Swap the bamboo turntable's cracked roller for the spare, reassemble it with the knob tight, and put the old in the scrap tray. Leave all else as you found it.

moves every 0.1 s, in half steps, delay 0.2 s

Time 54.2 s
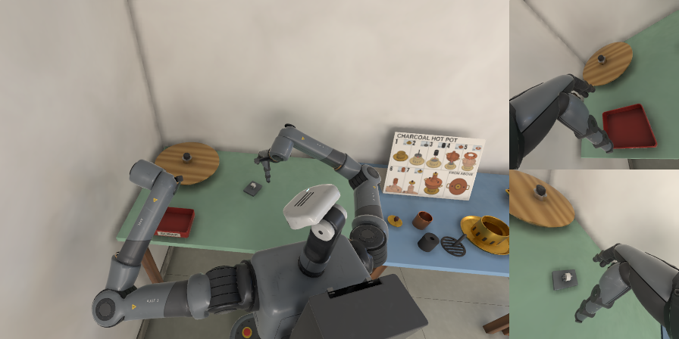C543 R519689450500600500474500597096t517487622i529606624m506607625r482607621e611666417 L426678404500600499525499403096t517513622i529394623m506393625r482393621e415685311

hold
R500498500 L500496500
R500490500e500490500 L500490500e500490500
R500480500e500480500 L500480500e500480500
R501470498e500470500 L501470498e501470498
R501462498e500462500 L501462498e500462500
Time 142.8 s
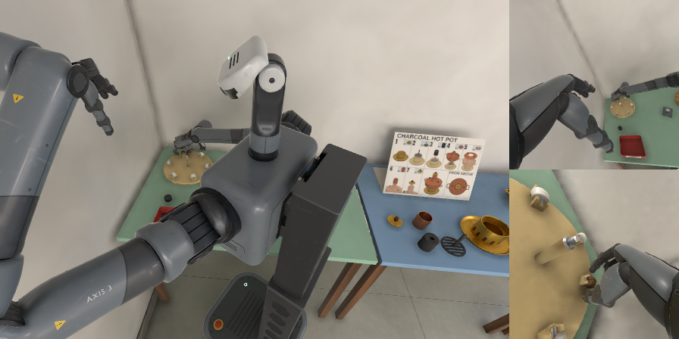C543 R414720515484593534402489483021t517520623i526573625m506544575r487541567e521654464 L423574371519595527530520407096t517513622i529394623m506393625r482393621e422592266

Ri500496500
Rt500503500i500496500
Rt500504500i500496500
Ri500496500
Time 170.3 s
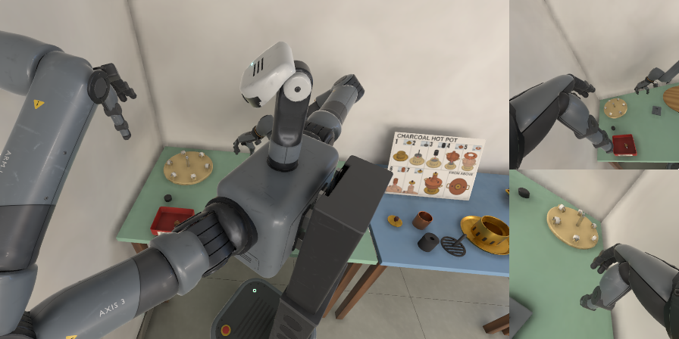C543 R503700490500600500412500548059t517509624i527585625m506585624r487540567e586598458 L436574369521595525523520405096t517513622i529394623m506393625r482393621e427591262

R498500499 B453503434
B458502442
L494502500 B465502451
B472501459
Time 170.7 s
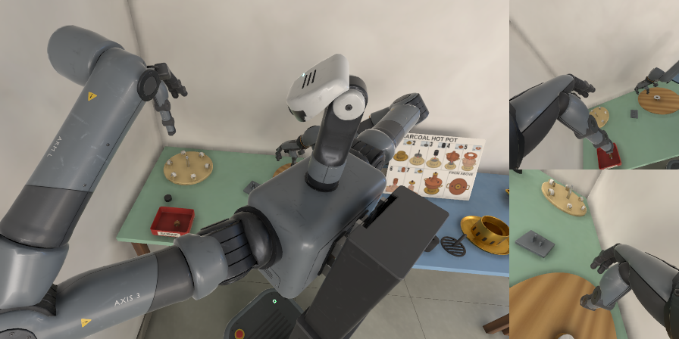C543 R551700477500600500425500566059t517509624i527585625m506585624r487540567e627597428 L461574373526595520501520402096t517513622i529394623m506393625r482393621e428591272

R495500502 B481501472
B490501487
R495502502 L492502503
hold
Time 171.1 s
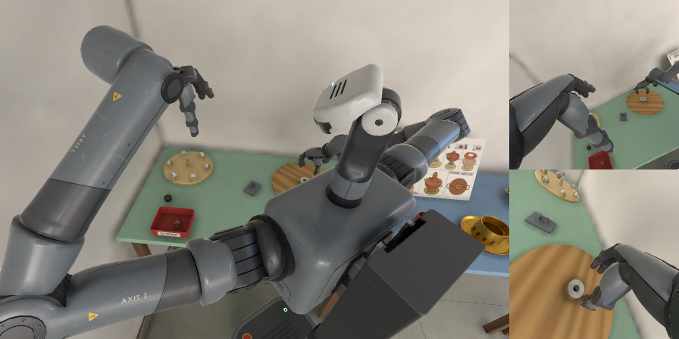C543 R574699467499600500432499573059t517509624i527585625m506585624r487540567e646598407 L472574372528595517491520403096t517513622i529394623m506393625r482393621e429591276

hold
R500500500
hold
hold
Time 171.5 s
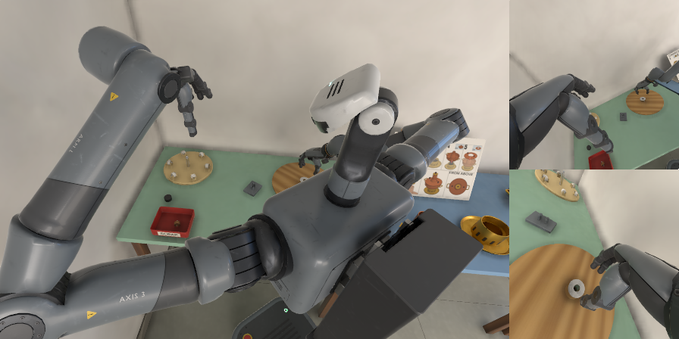C543 R573700467500600500432500573059t517509624i527585625m506585624r487540567e647598406 L471574373528594517491520402096t517513622i529394623m506393625r482393621e429592276

hold
hold
hold
R500502500
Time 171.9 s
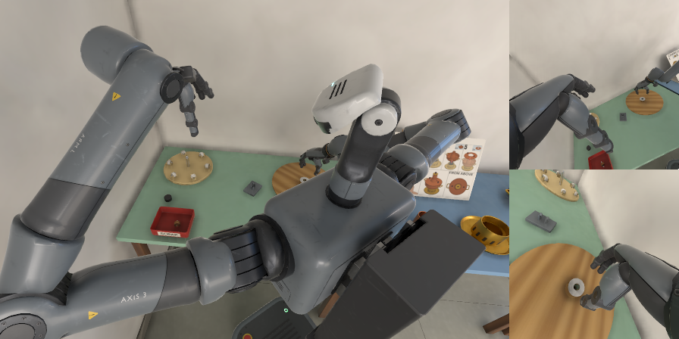C543 R573700467500600500432500574059t517509624i527585625m506585624r487540567e647598405 L472574373528595517491520403096t517513622i529394623m506393625r482393621e429592277

R498518499
R497536501500498500500
R495554502
R492564503500498500500
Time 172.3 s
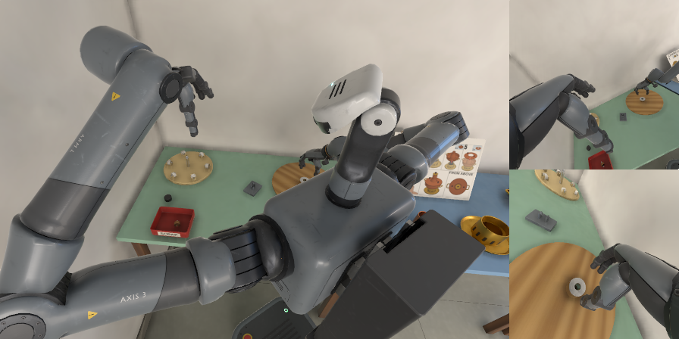C543 R573702467500600500432500574059t517509624i527585625m506585624r487540567e647600406 L472574373528595517491520403096t517513622i529394623m506393625r482393621e429592277

R493562501
R497552501
R500542500
R501530498
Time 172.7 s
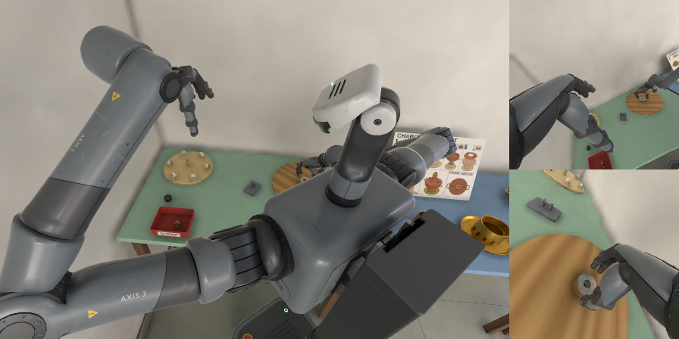C543 R572715468500600500431500573059t517509624i527585625m506585624r487540567e647614406 L472574373528595517491520403096t517513622i529394623m506393625r482393621e429592277

R500516500
R500506500
hold
hold
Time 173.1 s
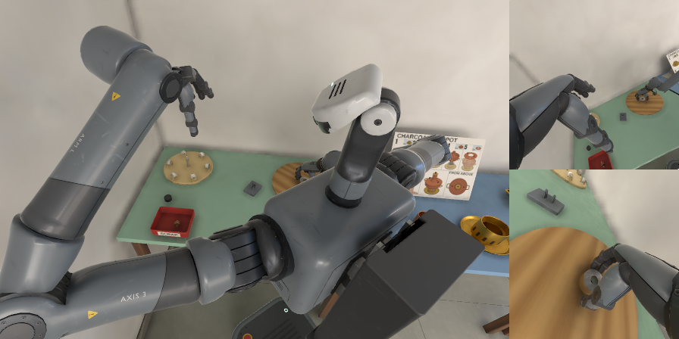C543 R572721468500600500431500573059t517509624i527585625m506585624r487540567e647621406 L472574373528595517491520403096t517513622i529394623m506393625r482393621e429592277

Rt500503500i500498500m500497500
Rt500509500i499492500m500492500
Rt500512500i499488500m500488500
Rt500511500i499488500m500488500
Rt500510500i499488500m500488500
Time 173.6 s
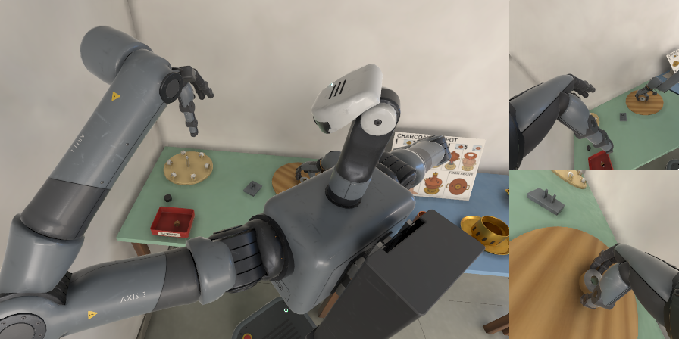C543 R572721468500600500431500573050t517514624i527580625m506580624r487540567e647621406 L472574373528595517491520403096t517513622i529394623m506393625r482393621e429592277

Rt500506499i500496499m500497499
Rt502525494i499489497m500491496r500500497
Rt504541485i499482494m500484492
R500496500t505543483i498479494m500481492r500500497
R499478502t505544482i498475493m500477492r500500497
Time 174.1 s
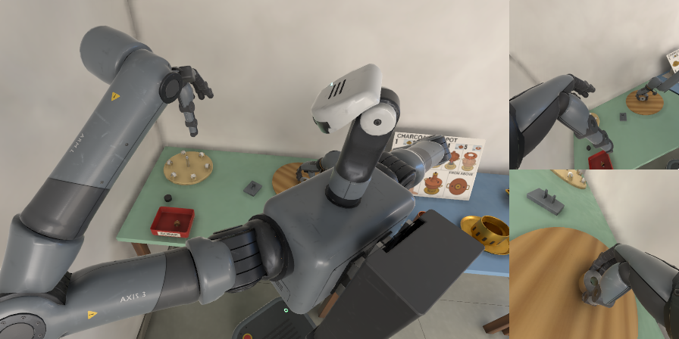C543 R572721468500600500431500573040t517518624i526574625m506575625r487540566e647621406 L472574373528595517491520403096t517513622i529394623m506393625r482393621e429592277

R499454502t505543483r500500497
R497426501r500500497
R497408497r500500497
R494402489
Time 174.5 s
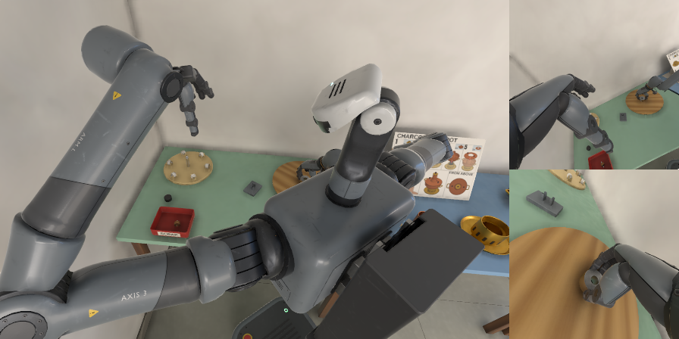C543 R572717468500600500431500573038t516520623i526575625m506575624r487540562e647617406 L472574374528595517491520402096t517513622i529394623m506393625r482393621e429592277

R492414473r500501497
R483446446
R474478425
R478494431r500501499
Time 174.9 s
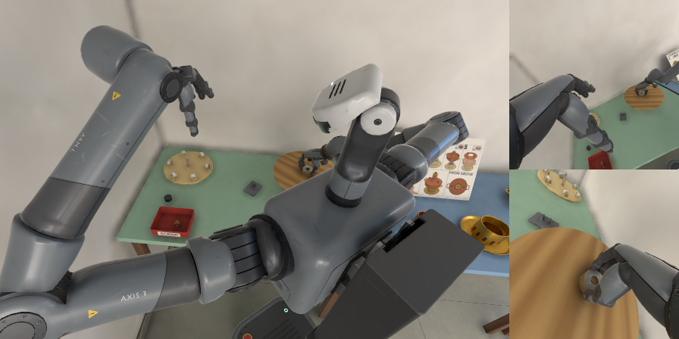C543 R571699465500600500431500573038t516520624i526574625m506575625r487540559e647597405 L472574373528595517491520402096t517513622i529394623m506393625r482393621e429592277

R486494454
R492496477
hold
hold
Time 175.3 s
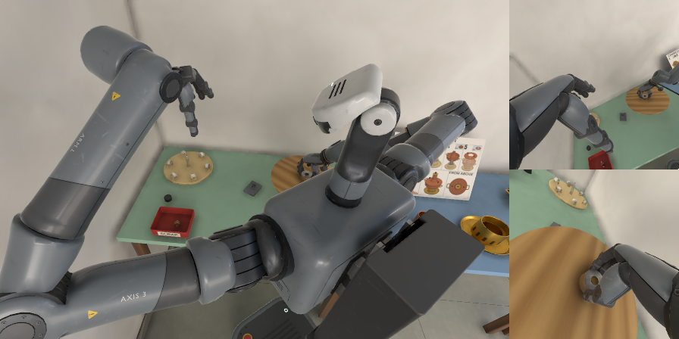C543 R567696452500600500431500573038t516520624i526574625m506575625r487542557e646591404 L472574373528595517491520402096t517513622i529394623m506393625r482393621e429592277

R500496500
B501500501
B505500507
B513500519
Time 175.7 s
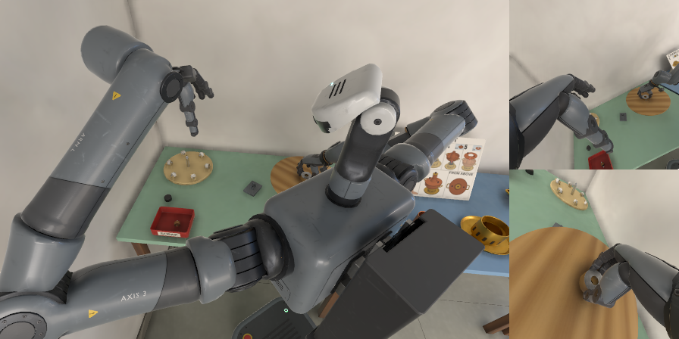C543 R567696451500600500431500573038t516520624i526574625m506575625r487542557e646591404 L472574373528595517491520402096t517513622i529394623m506393625r482393621e429592277

B523501532
B533501540
R490498503 L488504504 B540501546
Rt507543482m500477491r500501500 B546501555
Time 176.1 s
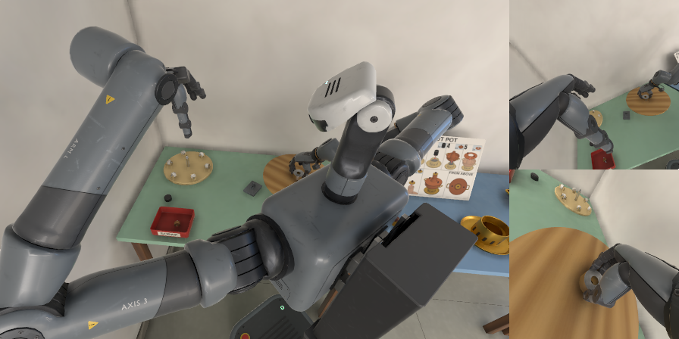C543 R555696455500600500426500567038t516520624i526574625m506575625r487542557e636591415 L466574371526595519498520402096t517513622i529394623m506393625r482393621e430592272

R496496500500498500500 B549502564
B551502569
B552502572
B550502570
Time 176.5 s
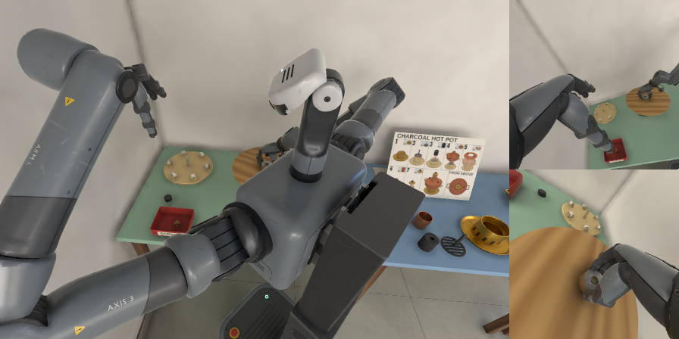C543 R517696469500600500415500553038t516520624i526574625m506575625r486543557e606591443 L445574370523595523515520403096t517513622i529394623m506393625r482393621e427592266

B546502566
B541501559
B534501549
B526500538
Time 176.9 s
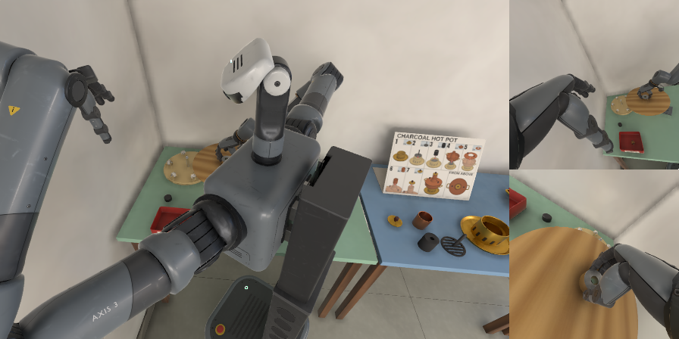C543 R471697475500600500406500533038t517520624i526574625m506575625r486543557e564591469 L421574363518595527536520409096t517513622i529394623m506393625r482393621e427592258

R505494498 B517500525
R507494499 B508500511
L509498499
hold
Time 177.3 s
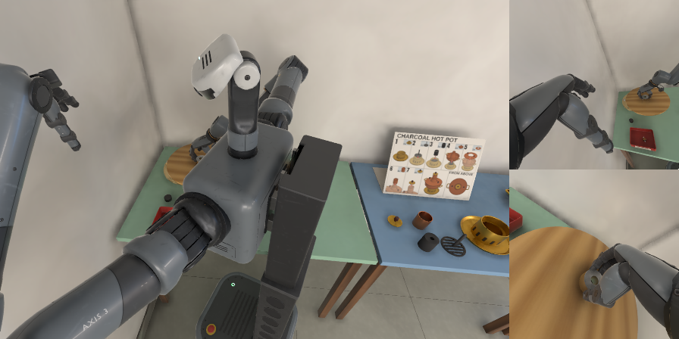C543 R446696474500600500402501522038t517520624i526574625m506575625r486543557e539591479 L409574357514594530546520414096t517513622i529394623m506393625r482393621e428592253

R503494499
hold
L496500499
hold
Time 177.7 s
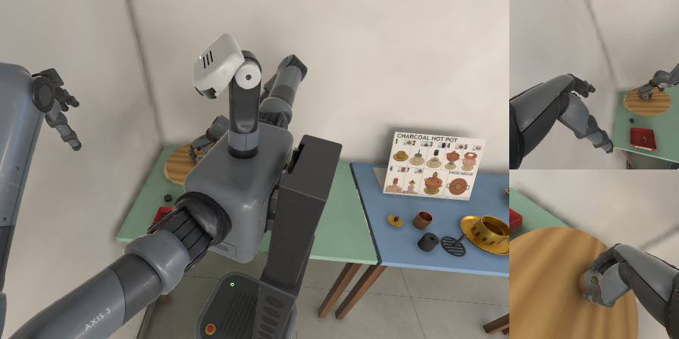C543 R446696474500600500402500522038t517520624i526574625m506575625r486543557e538590479 L410574357514595529546520414096t517513622i529394623m506393625r482393621e428592253

hold
hold
hold
R487496512
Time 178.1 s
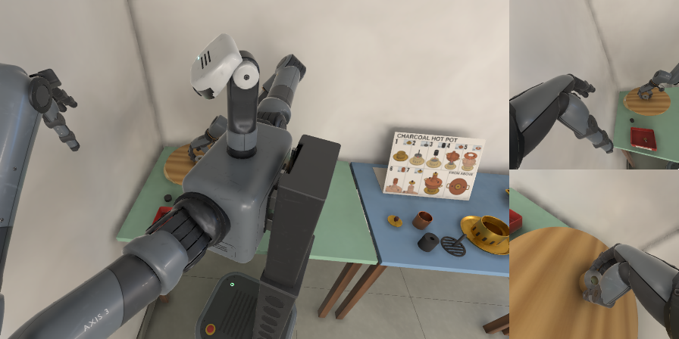C543 R446696474500600500402500521038t517520624i526574625m506575625r486543557e537590479 L410574356514595530547520414096t517513622i529394623m506393625r482393621e428592253

R470496527
R452496543
R439496555
R434496555
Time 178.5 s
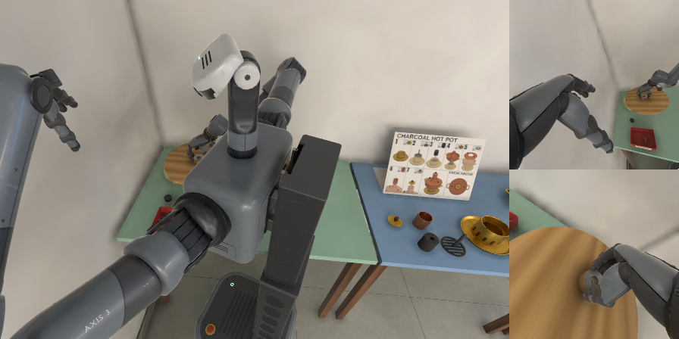C543 R443696477500600500402500521038t517520624i526574625m506575625r486543557e538594480 L410574356514595530547520414096t517513622i529394623m506393625r482393621e428592253

R438496552
R452494539
R468492526
R487494512
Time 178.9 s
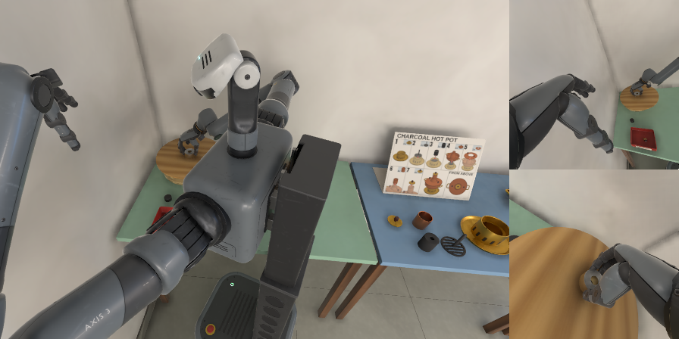C543 R429697488500600499402500521038t517520624i526574625m506575625r486543557e533607483 L410574357514595530547520414096t517513622i529394623m506393625r482393621e428592253

R497494503
hold
hold
hold
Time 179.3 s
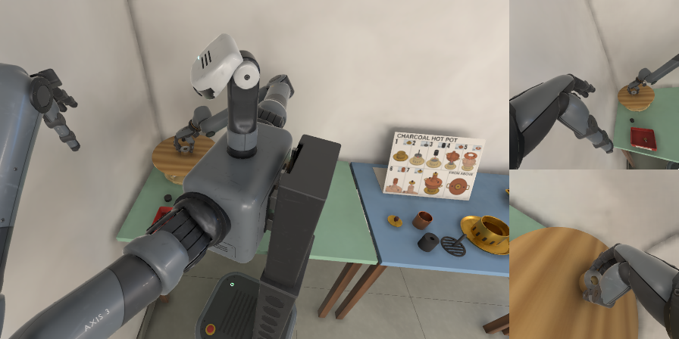C543 R425697492500600500402500521038t517520624i526574625m506575625r486543557e530611484 L410574356514595530547520414096t517513622i529394623m506393625r482393621e428592253

hold
R501492498
hold
hold
R500494500
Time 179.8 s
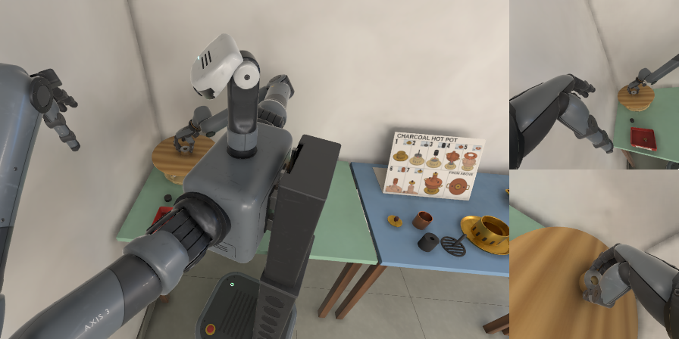C543 R425697492500600500402500521038t517520624i526574625m506575625r486543557e531610484 L410574356514595530547520414096t517513622i529394623m506393625r482393621e428592253

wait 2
R503508499
R504524500
R504530500
R503528499
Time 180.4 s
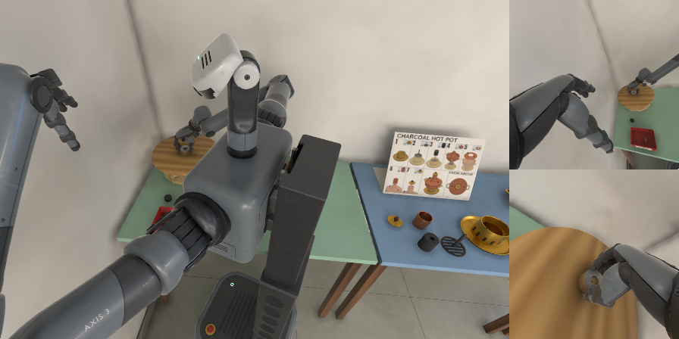C543 R425697492500600500402500521038t517520624i526574625m506575625r486543557e530611484 L410574356514595530547520414096t517513622i529394623m506393625r482393621e428592253

R501532498
R501536496e494530498
R501532498e494526498
R500522500e496516499
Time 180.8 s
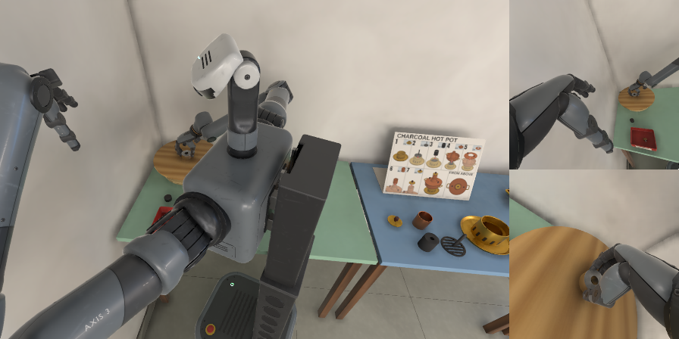C543 R425705492500600500402500521038t517520624i526574625m506575625r486543557e530617483 L410574356514595530547520414096t517513622i529394623m506393625r482393621e428592253

R503510499e496512499
Re500500500
R501496498
hold
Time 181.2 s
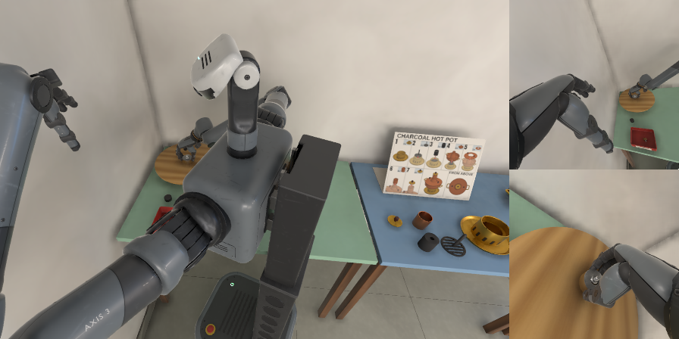C543 R425711492500600500402500521038t517520623i526574625m506575625r486543557e529622483 L410574356514595530547520414096t517513622i529394623m506393625r482393621e428592253

R500500500t505534489i498481495m500482494
Rt501512498i499493499m500494498
Rt500499500i500501500m500501500
Rt500499500i500501500m500501500
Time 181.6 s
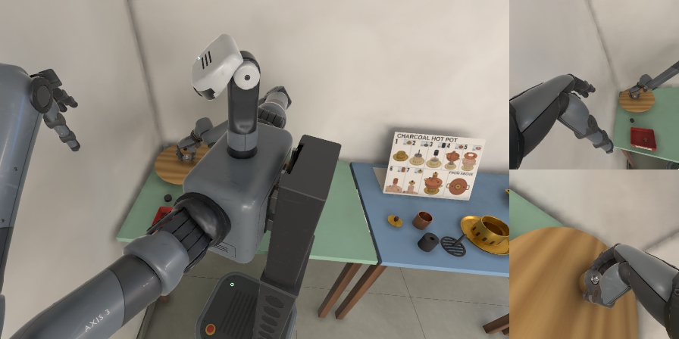C543 R425711492500600500402500521038t517520624i526574625m506575625r486543557e529622483 L410574356514595530547520414096t517513622i529394623m506393625r482393621e428592253

Rt500499500i500502500m500502500
Rt500499500i500502500m500502500
Rt500495499i501505500m500505500r500499501
Rt500489499i501510500m500510500r500499505
Rt500492500i501508500m500508500r500497507
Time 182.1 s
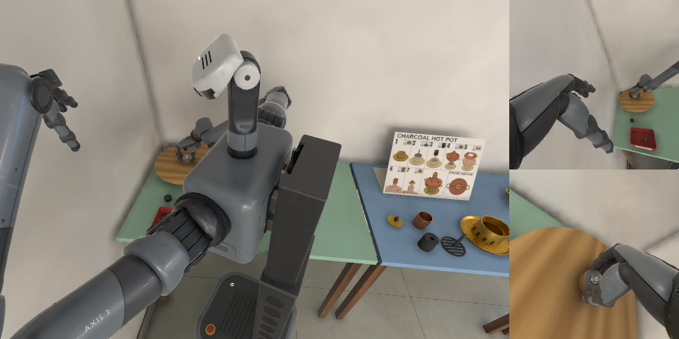C543 R425711492500600500402500521044t517517624i526577625m506578625r486543557e529622483 L410574356514595530547520414096t517513622i529394623m506393625r482393621e428592253

Rt500497501i500503500m500503500r500498507
Ri500498500m500498500r500499505
R500498500t500502500
R500494500r500500502
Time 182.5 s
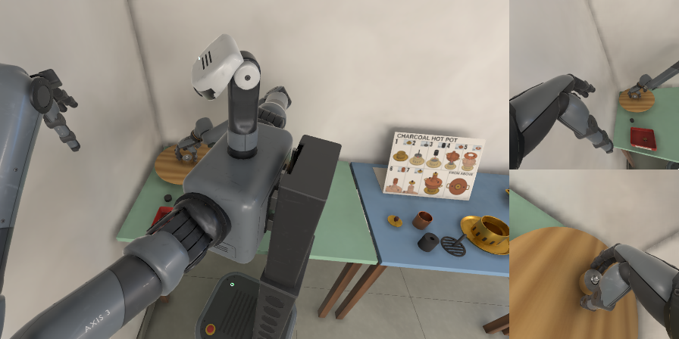C543 R425711492500600500402500521061t517508623i527586625m506586625r487540563e529622483 L410574356514595530547520414096t517513622i529394623m506393625r482393621e428592253

R501476498
R500460494500502500500
R492452471500504500500
R484454444500508500500
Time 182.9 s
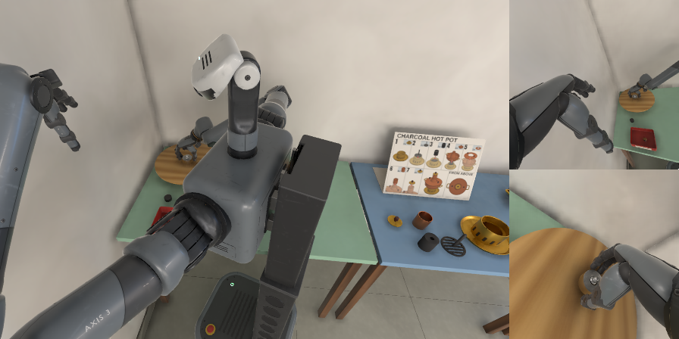C543 R425709492500600500402500521057t517510624i527583625m506584625r487540567e529620483 L410574356514595530547520414096t517513622i529394623m506393625r482393621e428592253

R478470420500512500500
R475490408500514500500
R474500403500514500500e480562492
R473502401500514500500e470566490
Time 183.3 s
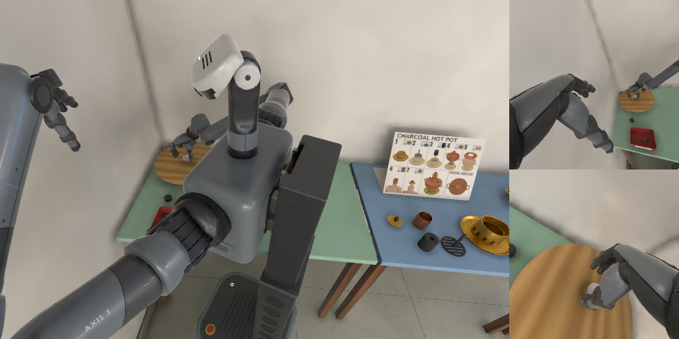C543 R423700481500600500404500527057t517510624i527583625m506584625r487540567e530619483 L410574356514595530547520414096t517513622i529394623m506393625r482393621e428592253

R473500401500514500500e463572485
R473500401500514500500e459576479
R473504401500514500500e448576473
R474510403500514500500e444572469
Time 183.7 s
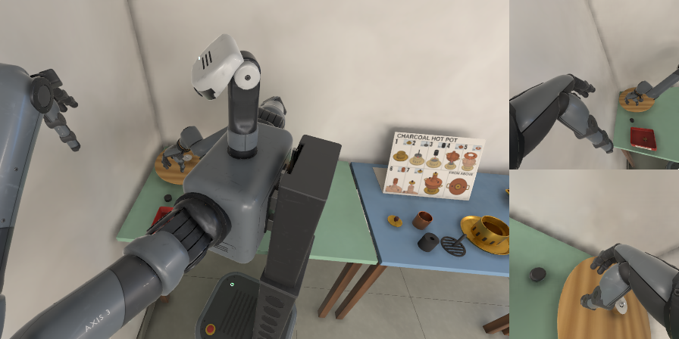C543 R417700460500600500407500537057t517510624i527583625m506584625r487540567e524634481 L410574356514595530547520414096t517513622i529394623m506393625r482393621e428592253

R481534425500512500500e455562467
R487558452
R494558478500502500500
R500544494
